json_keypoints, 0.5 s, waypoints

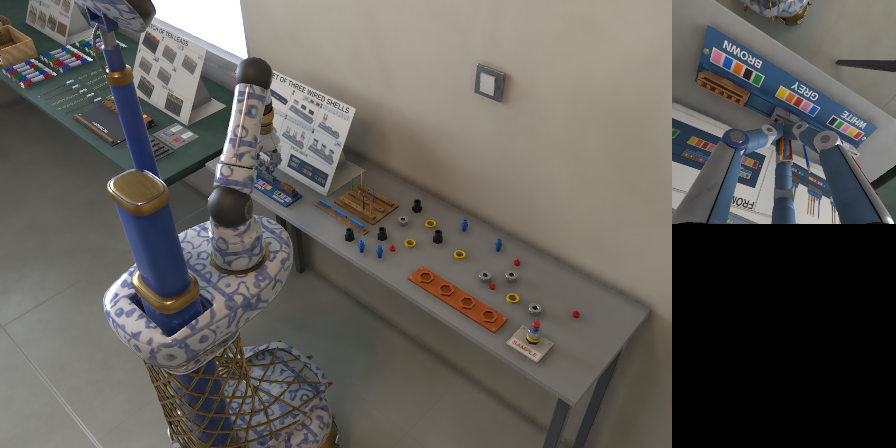R 426 305 845, 0 0 -100, 1 100 0, 0, tips 0 -8 146, 4 2 145, -8 4 145. Base. Camera -623 -1099 2099, 52 55 -66, 70 -72 -4
{"arm": {"points": [425.9, 305.4, 964.7, 426.3, 295.2, 844.7, 426.5, 315.2, 844.7], "thumb": [0.0, -8.1, 145.7], "index": [4.4, 2.4, 145.5], "middle": [-8.1, 3.5, 145.3]}, "base": [0.0, 0.0, 0.000]}

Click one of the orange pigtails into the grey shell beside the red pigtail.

{"arm": {"points": [426.7, 305.3, 960.8, 426.6, 291.0, 840.8, 426.9, 318.7, 840.7], "thumb": [0.0, -12.9, 145.9], "index": [9.5, 5.1, 146.0], "middle": [-12.2, 6.3, 145.9]}}
